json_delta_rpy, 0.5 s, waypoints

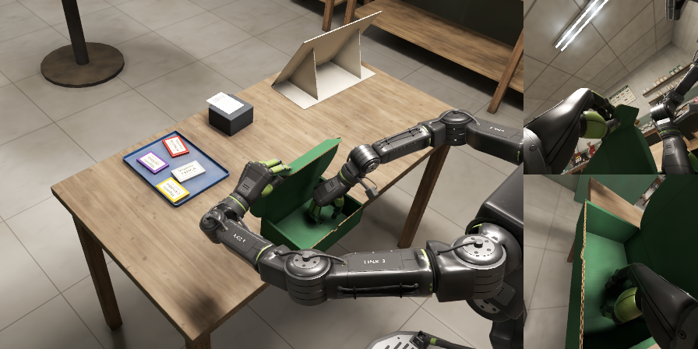R 479 70 819, -4 -7 -100, 51 86 -8, 30, tips 15 25 125, 24 70 125, 6 70 125, -10 40 67, -21 39 60. L 538 220 1053, 3 -96 -28, -3 28 -96, 0, tips 22 -44 124, 25 -61 127, 6 -50 122, -10 -41 57, -22 -41 52. Base. Camera -57 936 1921, 50 -53 -69, -70 -71 5

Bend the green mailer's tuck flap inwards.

{"right": {"position": {"x": -0.4, "y": -1.8, "z": -5.5}, "rotation": {"roll": -0.8, "pitch": 0.3, "yaw": 0.0}, "grip": 0.31, "thumb": {"thumb_x": 0.1, "thumb_y": -0.1, "thumb_z": 0.0}, "index": {"index_x": 0.0, "index_y": -1.0, "index_z": 0.0}, "middle": {"middle_x": 0.0, "middle_y": 0.2, "middle_z": 0.1}, "ring": {"ring_x": -0.1, "ring_y": -0.2, "ring_z": 0.3}, "little": {"little_x": 0.7, "little_y": 0.0, "little_z": -0.4}}, "left": {"position": {"x": -7.9, "y": -0.4, "z": -36.5}, "rotation": {"roll": 2.4, "pitch": -41.9, "yaw": -0.8}, "thumb": {"thumb_x": -8.4, "thumb_y": -33.0, "thumb_z": -19.0}, "index": {"index_x": -6.5, "index_y": 27.4, "index_z": -12.4}, "middle": {"middle_x": -0.8, "middle_y": 8.1, "middle_z": -4.3}, "ring": {"ring_x": 0.0, "ring_y": -1.6, "ring_z": -1.1}, "little": {"little_x": 0.3, "little_y": 0.0, "little_z": -0.3}}, "base": {"forward": 0.1, "left": 0.0, "turn_left": 0.0}}
